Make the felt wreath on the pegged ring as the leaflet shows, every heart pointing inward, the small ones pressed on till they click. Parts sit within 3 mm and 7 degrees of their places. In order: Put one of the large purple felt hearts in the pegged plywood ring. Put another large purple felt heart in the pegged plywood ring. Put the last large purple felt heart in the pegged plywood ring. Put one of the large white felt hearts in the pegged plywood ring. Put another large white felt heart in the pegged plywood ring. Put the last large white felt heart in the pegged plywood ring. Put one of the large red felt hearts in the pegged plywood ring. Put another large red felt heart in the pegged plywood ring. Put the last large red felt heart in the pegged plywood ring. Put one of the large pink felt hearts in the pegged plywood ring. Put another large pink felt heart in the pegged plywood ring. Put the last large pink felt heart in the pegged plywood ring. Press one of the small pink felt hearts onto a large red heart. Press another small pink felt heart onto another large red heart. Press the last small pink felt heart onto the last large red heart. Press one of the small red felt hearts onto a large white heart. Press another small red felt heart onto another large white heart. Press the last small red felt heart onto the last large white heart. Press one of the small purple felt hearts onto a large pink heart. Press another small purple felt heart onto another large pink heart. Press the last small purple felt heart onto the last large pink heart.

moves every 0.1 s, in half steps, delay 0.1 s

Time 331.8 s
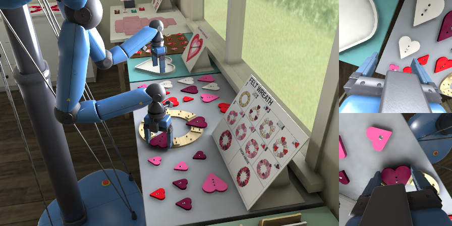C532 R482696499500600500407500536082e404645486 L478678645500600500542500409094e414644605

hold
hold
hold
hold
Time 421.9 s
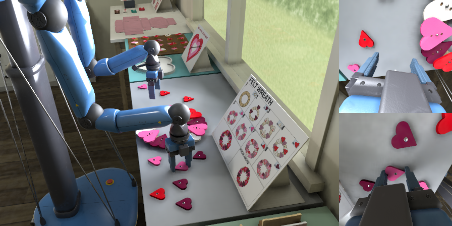C532 R503698467500600500407500463049e425648481 L475685589500600500480500402090e398650592

hold
hold
hold
R500482500
R499464503500498500500
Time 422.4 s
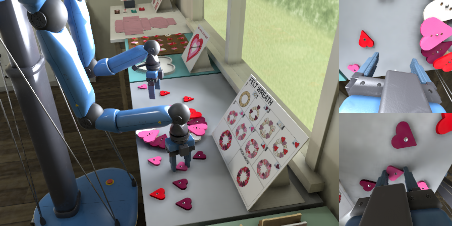C532 R503698467500600500407500463044e425648481 L475685589500600500480500402090e398650592

R493454516500488500500
R484452532500470500500
R469460562500442500500
R457472590500420500500
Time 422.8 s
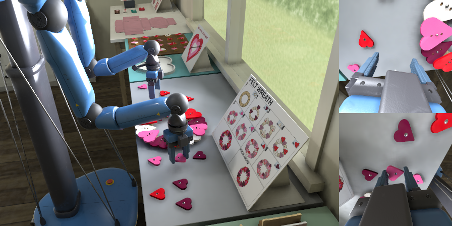C532 R500688472500600500415500447044e422648483 L475685588500600500480500402090e398650592

R453486602500410500500
R451496603501406502500
R450500601501406502500
R453502602501406502500
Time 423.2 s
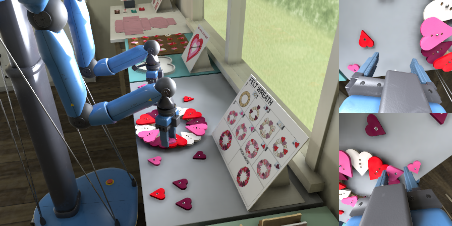C532 R490685494500600500469500405044e412649486 L475685589500600500480500402090e398650592

R453502602501406502500
R453500602502406499500
R453500602503408501500
R453500602501408502500
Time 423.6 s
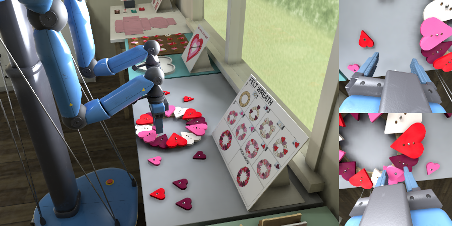C532 R479685517501600500539499408044e409649486 L475685589500600500480500402090e398650592

R454502603501406502500
R454502601501410502500
R466502573503434501500
R479504544503460501500
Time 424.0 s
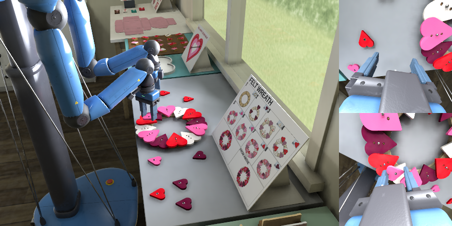C532 R469685538500600499588499453044e411649488 L475685589500600500480500402090e398650592

R490506522500480500500
R497506506500494500500
hold
R500502500
